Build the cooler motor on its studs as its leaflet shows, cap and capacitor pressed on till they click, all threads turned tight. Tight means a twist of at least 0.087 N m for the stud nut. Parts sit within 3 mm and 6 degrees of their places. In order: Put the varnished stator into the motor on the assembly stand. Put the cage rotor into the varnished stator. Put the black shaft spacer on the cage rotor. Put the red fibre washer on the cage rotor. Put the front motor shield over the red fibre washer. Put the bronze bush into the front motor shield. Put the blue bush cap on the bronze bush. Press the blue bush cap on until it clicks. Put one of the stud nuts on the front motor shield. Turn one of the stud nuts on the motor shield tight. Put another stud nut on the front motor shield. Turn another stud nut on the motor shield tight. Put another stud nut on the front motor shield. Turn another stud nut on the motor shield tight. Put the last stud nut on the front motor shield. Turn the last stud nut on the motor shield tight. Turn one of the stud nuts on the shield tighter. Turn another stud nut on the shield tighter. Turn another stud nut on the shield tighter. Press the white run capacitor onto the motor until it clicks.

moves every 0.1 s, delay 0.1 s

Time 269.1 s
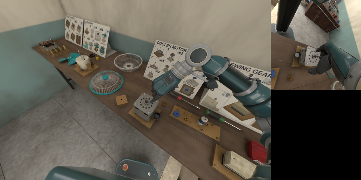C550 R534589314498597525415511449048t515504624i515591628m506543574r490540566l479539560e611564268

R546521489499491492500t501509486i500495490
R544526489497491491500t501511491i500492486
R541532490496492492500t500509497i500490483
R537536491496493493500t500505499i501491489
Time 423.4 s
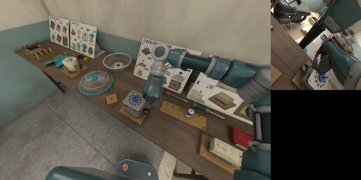C550 R521593308493599493480492402000t518535606i519556608m506545563r490543556l478542551e589544290

R470502498503465505500e458494521
R472506498504465505500e459486517
R478512498503469504500e468494512
R487519499502476503500e477499508
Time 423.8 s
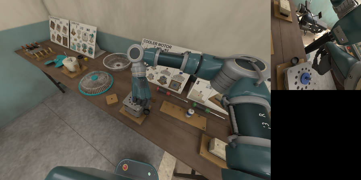C550 R510594308490599492525495403000t518535606i519556608m506545563r490543556l478542551e572542299

R495520500502483502500e486496504
R498515499502489501500e492497502
R499509499
R499503499501498500500
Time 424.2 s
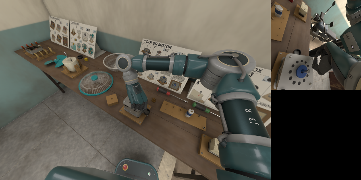C550 R505602308489599491556499417000t518535606i519556608m506545563r490543556l478542551e565541302

hold
R499499499500500500500
R499500499
hold
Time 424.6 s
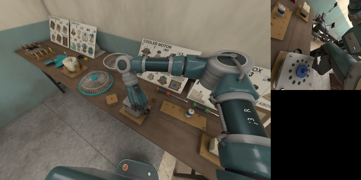C550 R505602308489599492558500418000t518535606i519556608m506545563r490543556l478542551e565541302

hold
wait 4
R499500499t499503499i501495496
hold
hold
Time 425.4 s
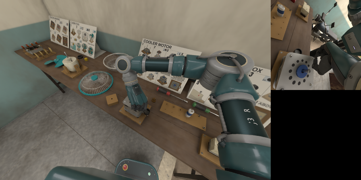C550 R505602308489599492557500418000t518535606i519556607m506545563r490543556l478542551e565541302

R500504500
R500507501
R499507501
R499505500
